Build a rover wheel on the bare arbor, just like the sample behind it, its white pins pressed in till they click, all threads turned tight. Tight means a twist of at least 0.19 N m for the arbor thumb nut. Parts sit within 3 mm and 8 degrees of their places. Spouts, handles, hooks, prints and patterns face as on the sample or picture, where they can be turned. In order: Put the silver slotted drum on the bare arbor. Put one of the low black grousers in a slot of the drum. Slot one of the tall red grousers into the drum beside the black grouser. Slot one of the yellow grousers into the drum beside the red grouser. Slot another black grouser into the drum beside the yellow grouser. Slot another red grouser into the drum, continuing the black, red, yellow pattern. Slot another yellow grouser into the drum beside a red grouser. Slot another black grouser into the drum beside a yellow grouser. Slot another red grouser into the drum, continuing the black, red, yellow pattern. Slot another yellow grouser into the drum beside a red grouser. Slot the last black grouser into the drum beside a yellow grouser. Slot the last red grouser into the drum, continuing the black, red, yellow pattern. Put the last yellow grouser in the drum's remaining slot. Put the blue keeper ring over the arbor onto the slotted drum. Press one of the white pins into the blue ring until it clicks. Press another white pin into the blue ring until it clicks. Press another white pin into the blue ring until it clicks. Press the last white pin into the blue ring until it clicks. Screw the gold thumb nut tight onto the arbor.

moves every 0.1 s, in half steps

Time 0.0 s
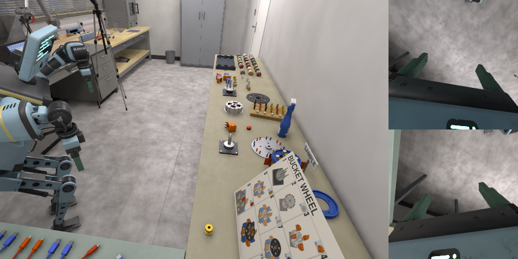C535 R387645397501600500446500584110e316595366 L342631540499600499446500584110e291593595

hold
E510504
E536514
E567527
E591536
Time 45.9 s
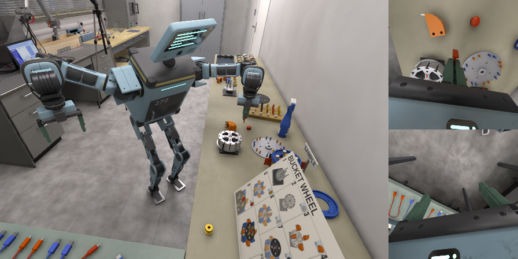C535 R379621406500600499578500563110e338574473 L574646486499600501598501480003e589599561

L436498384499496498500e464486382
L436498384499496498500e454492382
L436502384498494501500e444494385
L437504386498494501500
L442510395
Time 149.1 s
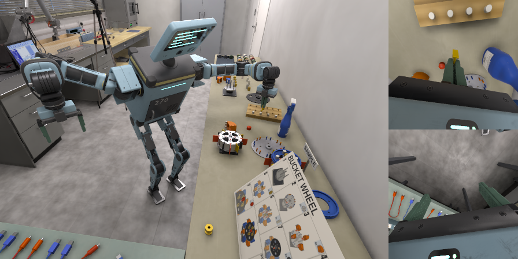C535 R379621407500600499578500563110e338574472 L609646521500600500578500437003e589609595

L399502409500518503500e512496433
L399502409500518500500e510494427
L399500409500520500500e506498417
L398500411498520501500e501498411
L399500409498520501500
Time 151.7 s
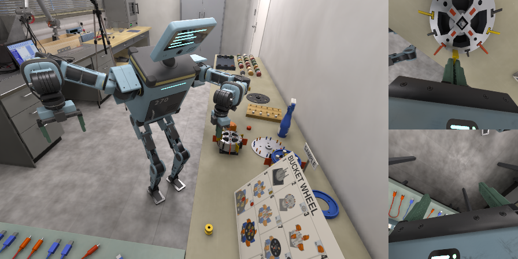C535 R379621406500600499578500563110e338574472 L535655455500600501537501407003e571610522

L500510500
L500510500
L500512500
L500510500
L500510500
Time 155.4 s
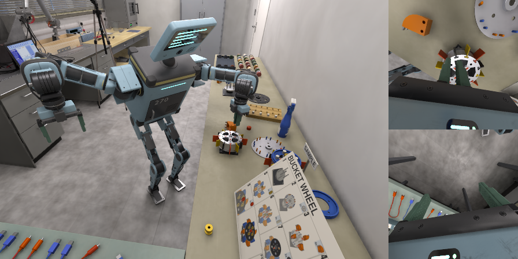C535 R379621406500600499578500563110e338574472 L562649476500600500537501407013e586609548

hold
hold
B505498496
B514494488
B525488479
B535484471
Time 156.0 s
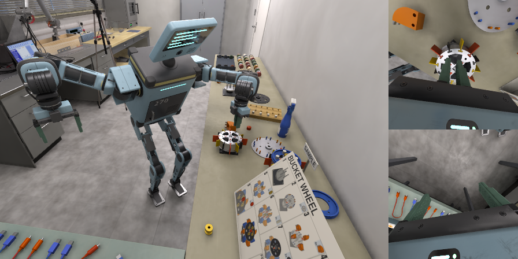C535 R375621404500600499580501560110e337574470 L561649467500600500534500406013e587608537

B543480464
L500502497500500500500 B549476458
B554474454
B557472451
B559471450
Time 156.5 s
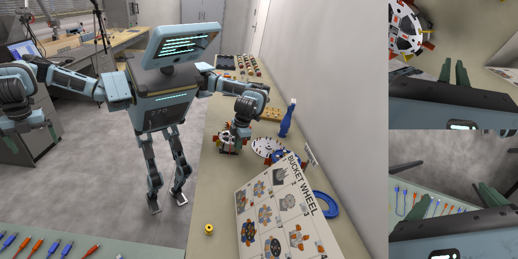C535 R358621387500600499589500547110e331574459 L552649419500600500518500402013e589609485

B559471449
B557472451
B553474454
B548476458
B541480464
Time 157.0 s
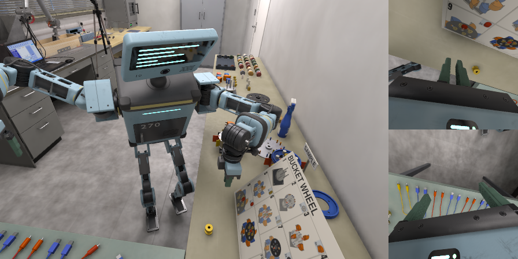C535 R336621372500600499595500530110e323574449 L532649369500600501500501400013e581609427

B533484472
B524489480
B514494488
hold
hold
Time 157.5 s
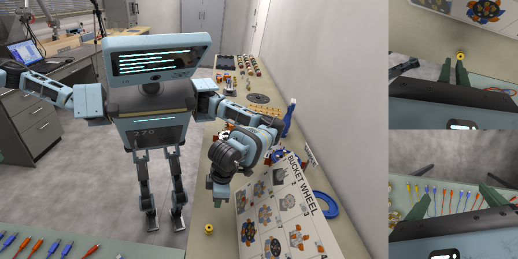C535 R327621368500600499597500523110e319574445 L522649352500600501493501400013e575608406

hold
hold
hold
hold
hold
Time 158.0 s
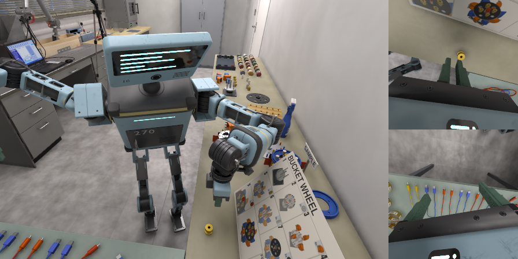C535 R327621368500600499597500523110e319574445 L523649352500600500494500400013e575609407

L500470500
L500438500e496456498
L502402501500498500500e495422502
L505378503500494500500e489390510
L511366505500486500500e486382520
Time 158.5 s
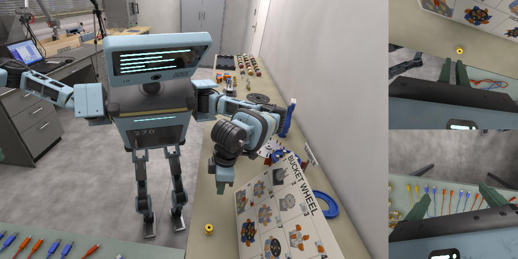C535 R327621368500600499597500523110e319574445 L523630352500600500496500400013e574593407

L519368507500472500505e485398526
L541396511500446500500e497432530
L561430515500418500500e514460537
L577464519500400500500e528480544
L581490520500396500500e534494545
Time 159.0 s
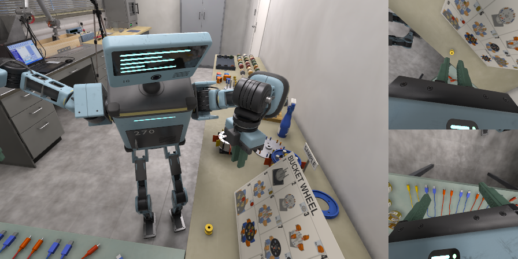C535 R327621368500600499597500523110e319574445 L536605356500600500552500415018e575576417

L581500520500392500500e536502546
L581502520500392500500e532504544
L581500520500392500500e529504542
L581500520500392500500e527504541
L582500518500390500500e523502540
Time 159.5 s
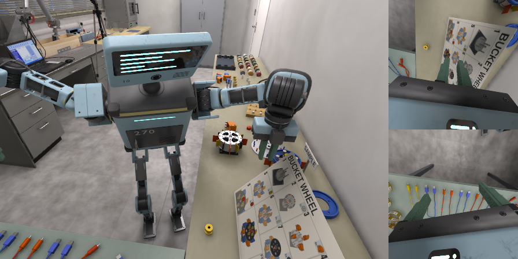C535 R327621368500600499597500523110e319574445 L558605361500600501600500500018e584577429

L582500518500390500500e521504536
L581500520500392500500e519506535
L579500519500392500500e516506532
L581500520500392500500e513504528
L581500520500392500500e511504527
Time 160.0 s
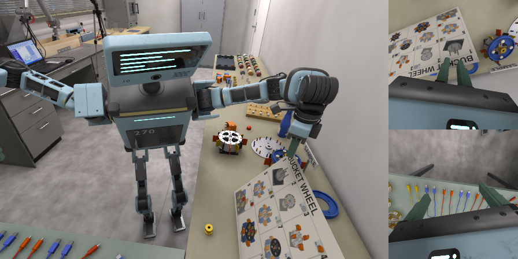C535 R327621368500600499597500523110e319574445 L581605367499600501551500586018e589578438

L581500520500392500500e510504522
L581500520500392500500e509504519
L579500519500392500500e507502514
L579500519500392500500e505502509
L581500520500390500500e502500505
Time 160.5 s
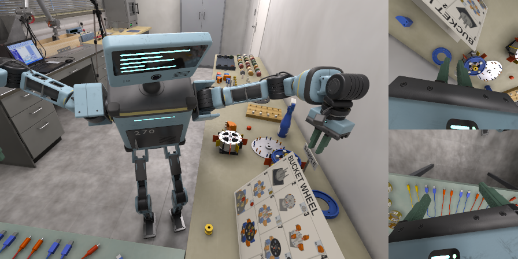C535 R327621368500600499597500523110e319574445 L603605372499600500453499588018e591579442

L579506519500394500500e503504504
L572536516501406498500e507514508
L558574512501422498500
L540608508500448500500
L521626503500472500500
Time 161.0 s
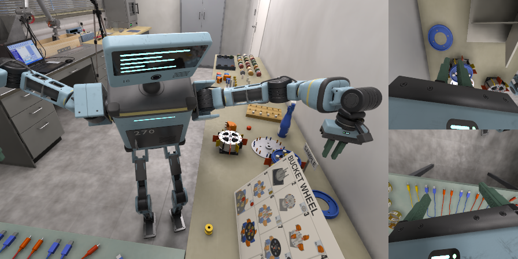C535 R327621368500600499597500523110e319574445 L620620376499600500404499529018e594585446

L510636502500486500500e519550525
L506636501498492499500e515542520
L503634499498496499500
L500626500500498500500
L500602500
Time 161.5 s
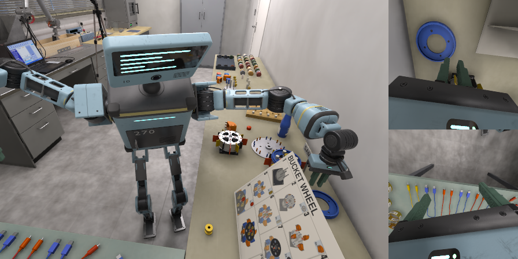C535 R327621368500600499597500523110e319574445 L621656377499600501402499521018e598598450

L501572498
L500536500
L500510500
L500500500
hold
L500502500
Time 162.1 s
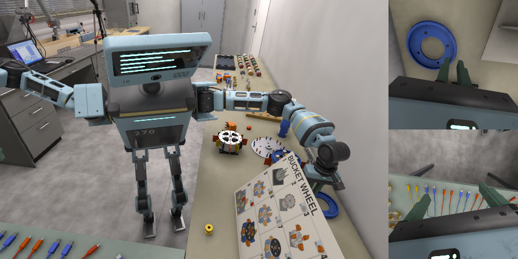C535 R327621368500600499597500523110e319574445 L622666377499600500402499521018e598601449

L498516499
L496530498
L496538498
L496538500e502506496
L498536499e500502496
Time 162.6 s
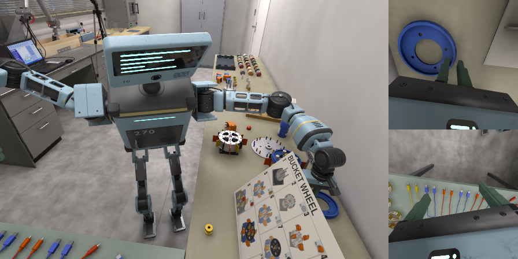C535 R327621368500600499597500523110e319574445 L621674377499600500402499521018e598603448

L498530499
L500518500
hold
hold
hold
L500500500500500500482
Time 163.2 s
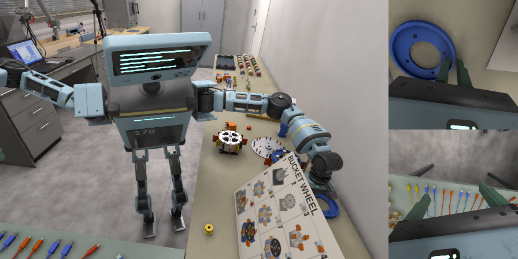C535 R327621368500600499597500523110e319574445 L621678376499600500402499521018e598604447

hold
hold
hold
hold
hold
L499470502
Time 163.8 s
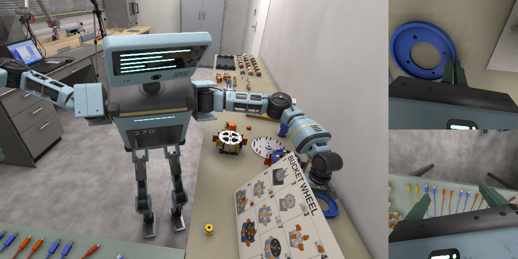C535 R327621368500600499597500523110e319574445 L621678376499600500402499521005e598604447

L499438502
L500402500
L500380500
L498368499e495458502
L494366499e492454494
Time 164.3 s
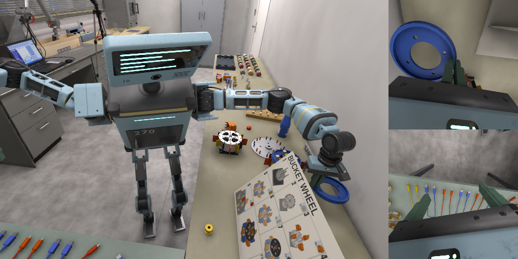C535 R327621368500600499597500523110e319574445 L621652376499600500402499521005e598596450

L491364500500504500500e490452489
L488366501501506498500e487454485
L481366498501508498500e482450483
L470372497500510500500e480448477
L447388495500520500500e479452484
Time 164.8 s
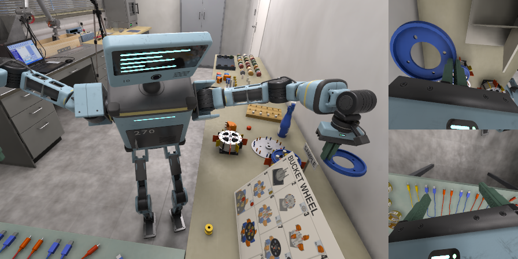C535 R327621368500600499597500523110e319574445 L616615376499600500404499526005e594583446

L422412492500530500500e482462492
L394448490501540498500e489476499
L375482488500546500500e496488500
L367500486500548500500e494492493
L365502486500550500500e490488484
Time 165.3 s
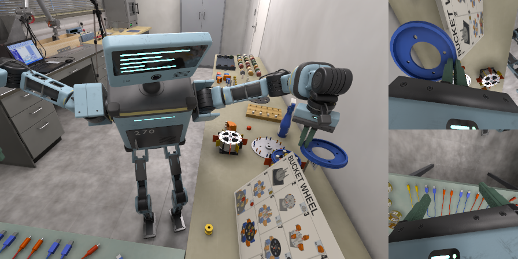C535 R327621368500600499597500523110e319574445 L587602373500600500420500560005e591577445

L365502487502550501500e484484473
L363502487501550503500e480482467
L364502485499552502500e475480460
L365502486499552502500e467476452
L365502487500550500500e461476446
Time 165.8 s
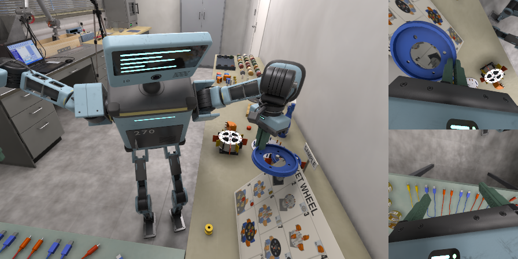C535 R327621368500600499597500523110e319574445 L551603370500600501457499590005e584571435

L363500487499550502500e453476440
L364502485499550502500e446476437
L368506485499550502500e439478436
L382534489500544500500e448494441
L403566490500536500500e461512446
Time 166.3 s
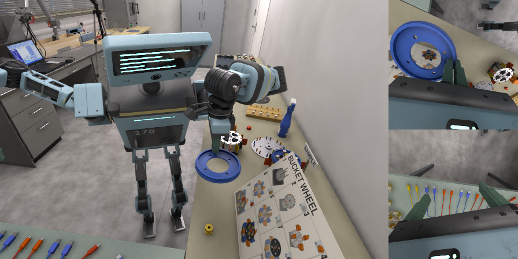C535 R327621368500600499597500523110e319574445 L515605367501600501502499600005e570566418

L435600492499524502500e483532457
L463624494501514503500e502546468
L484632497e508552473
L492624498499502502500e509554476
L496598498e509542485
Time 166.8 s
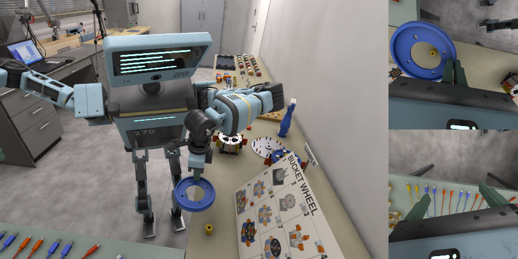C535 R327621368500600499597500523110e319574445 L505637366500600501515499599005e568577409

L498570499
L500536500
L500510500
hold
hold
B499501503
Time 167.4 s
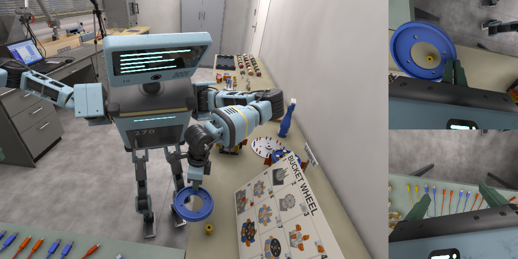C535 R327621368500600499597500523110e319574445 L504647366500600501515499599005e569581407

B496503511
B491505522
B486508534
B482510545
B479512554
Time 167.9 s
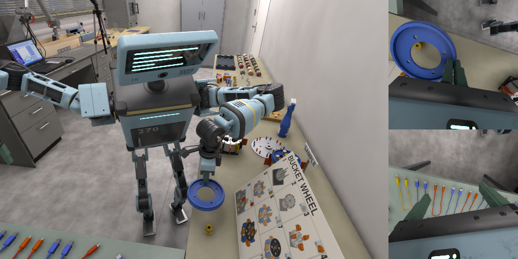C535 R340621363500600499594500533110e324574438 L516646378500600501505499600005e576581425

B475514562
B472515569
B471515573
B470516577
B470516577
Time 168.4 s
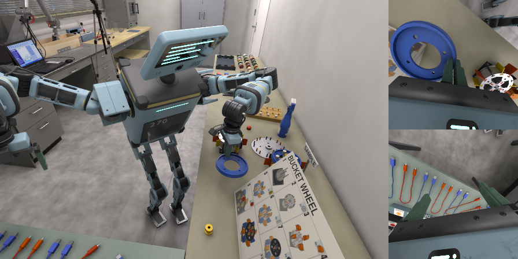C535 R375621354500600499583500556110e339574423 L541646415499600501479499598005e587581476

B470516576
B471516573
B473515568
B475513562
B479512554
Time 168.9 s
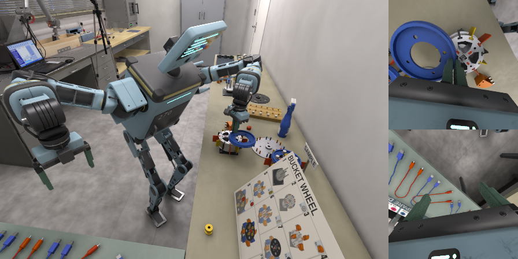C535 R412621355500600499564500576110e359574412 L556646458499600500453499588005e583581529

B483510545
B487507534
B491505523
B496503511
hold
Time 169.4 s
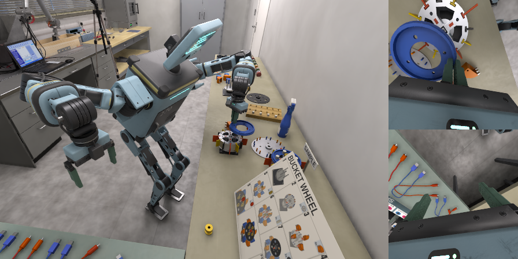C535 R427621358501600499555500583110e368574409 L558646477499600500443499582005e577581551

hold
hold
hold
hold
hold
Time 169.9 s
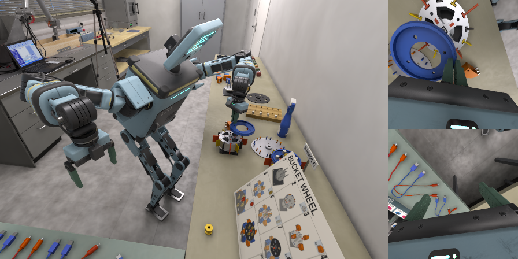C535 R427621358501600499555500583110e368574409 L558646477499600500444499583005e577581551

hold
L502500499500518500500
L504500498500540500500
L505498496500562500500
L507498495499580498500
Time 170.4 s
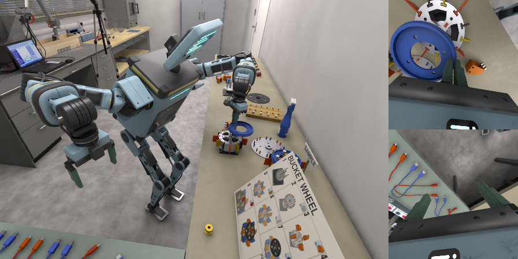C535 R427621358501600499555500583110e368574409 L559646476499600501469499595005e578583551

L507500495499588498500e502510495
L507500495500592500500e502510495
L507500495500592500500e503512497
L507504495499584498500e504514498
L506520498499554498500
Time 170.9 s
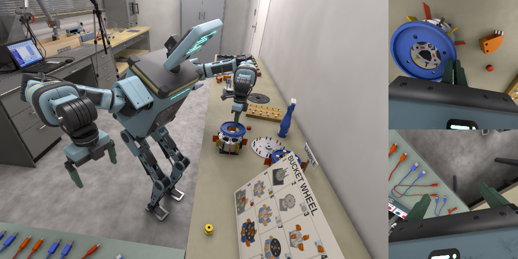C535 R427621358501600499555500583110e368574409 L561647475500600500549500587005e579587550

L502534499500526500500
L500526500
hold
hold
L500498500500500500500
hold
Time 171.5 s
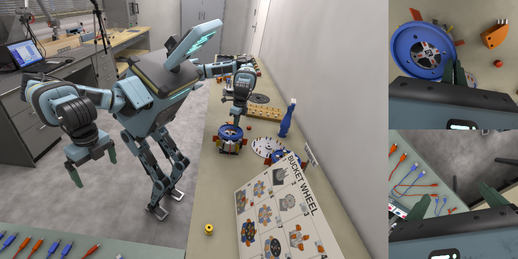C535 R427621358501600499555500583110e368574409 L561652475500600501559500581005e580590549

L502504499
L501508497
L499512498
L499512498
L500510500
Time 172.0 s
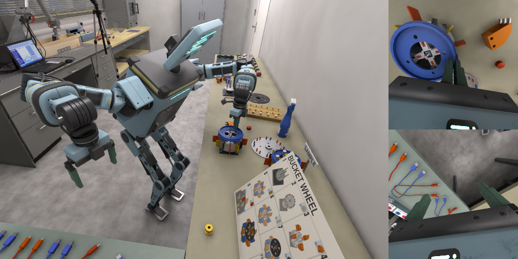C535 R427621358501600499555500583110e368574409 L561654475500600501559500581005e580591549

L502510499
L502510499
L499510498
L499510498
L500510500
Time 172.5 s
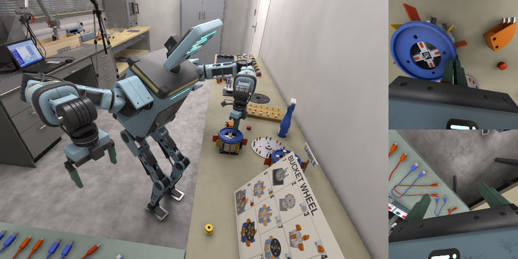C535 R427621358501600499555500583110e368574409 L562657474500600501559500581005e580593548

L500508500
L500508500
L500508500
L500508500
L500504500500498500500
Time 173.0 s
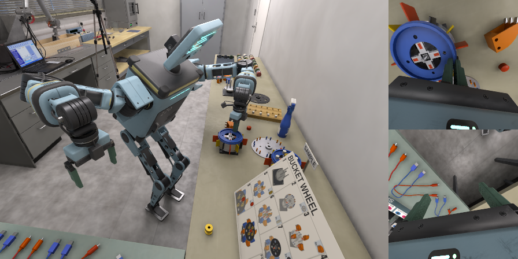C535 R427621358501600499555500583110e368574409 L561659474499600500559500581005e580594549

hold
hold
L500500500500500500500
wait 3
L500500500500500500510
L500500500500500500509
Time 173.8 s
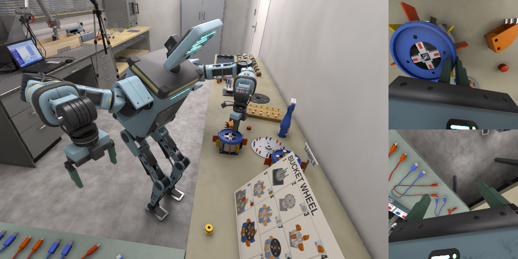C535 R427621358501600499555500583110e368574409 L561659474499600501558500581015e580594548

hold
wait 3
L507476506499500498500
L518456518499498498500
L550460549500490500500
L582478579500484500516e502498590
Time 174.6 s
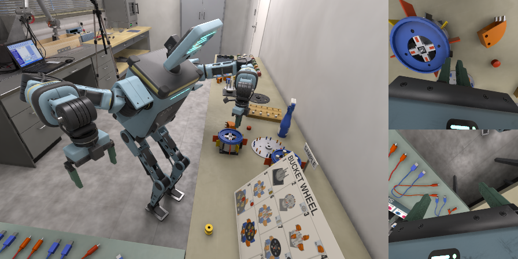C535 R427621358501600499555500583110e368574409 L567652479500600500556500583014e581592555

L599492596500482500500e497504605
L600500598500482500500e492512598
L600500598500482500500e487514591
L600498598500482500500
L599500596502482499500
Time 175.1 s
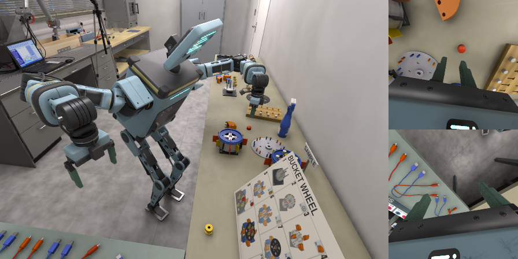C535 R427621358501600499555500583110e368574409 L594651506499600500541501591030e578595581

L599502596502482499500
L601500595500482500500e484506545
L605500594500482500500
L607498584501482497500
L612504573501482497500
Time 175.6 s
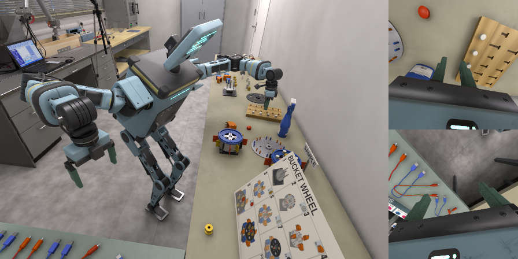C535 R427621358501600499555500583110e368574409 L622651531499600500525501597030e575598592

L612518547500484500500
L604534523500488500500
L572550507502492499500
L534558499501496497500e511520469
L511542495e506510487
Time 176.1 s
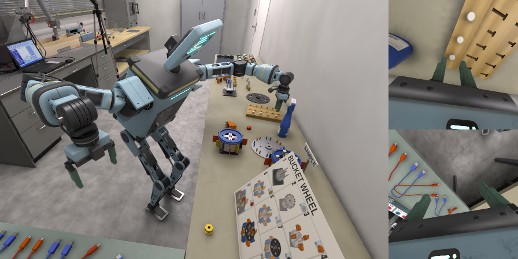C535 R427621358501600499555500583110e368574409 L644661539499600500515500599030e579603580

L503516497
hold
hold
L500520500
L500538500
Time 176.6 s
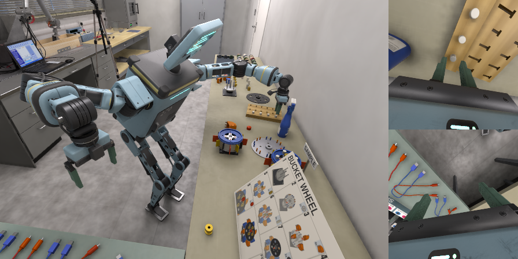C535 R427621358501600499555500583110e368574409 L644665538500600500515500599030e580604580

L500542500
L502532499
L500518500
L499506498
hold
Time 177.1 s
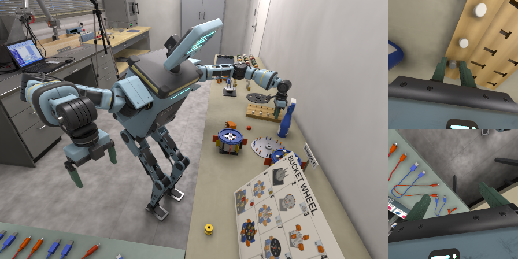C535 R427621358501600499555500583110e368574409 L644672538500600500515500599030e580607579

hold
L500500500500500500470
hold
hold
hold
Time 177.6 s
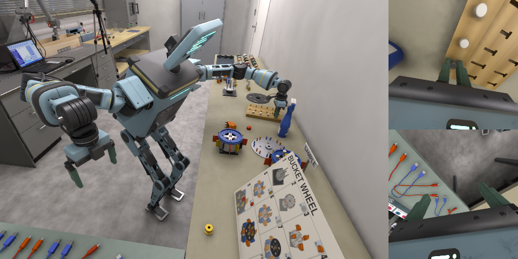C535 R427621358501600499555500583110e368574409 L644672538500600500515500599014e580607579

hold
hold
L500472500
L498442501
L486410502e494458517
L469394504
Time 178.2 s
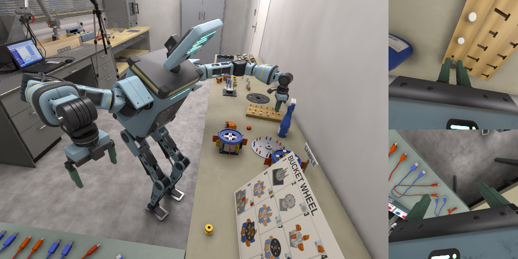C535 R427621358501600499555500583110e368574409 L642658538500600500515500599014e579602581

L438412506
L411448508
L395474491
L387490461e480494541
L392500431e496492506
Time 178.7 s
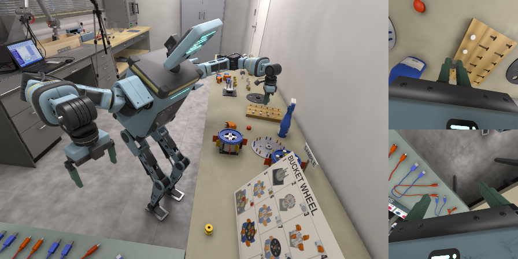C535 R427621358501600499555500583110e368574409 L617646534501600500515500599014e572597597

L403502410e510490477
L413504397501500502500e520488453
L420502392e524484436
L423502389e525484423
L424500388e522482416
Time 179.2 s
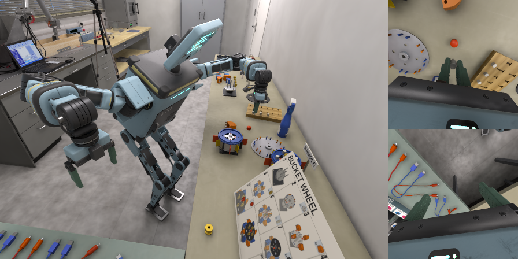C535 R427621358501600499555500583110e368574409 L594647506500600501514499599014e577593583

L425500390e518482406
L425502390e513484404
L426502392e507486400
L426500392e500486392
L424502393e492490391
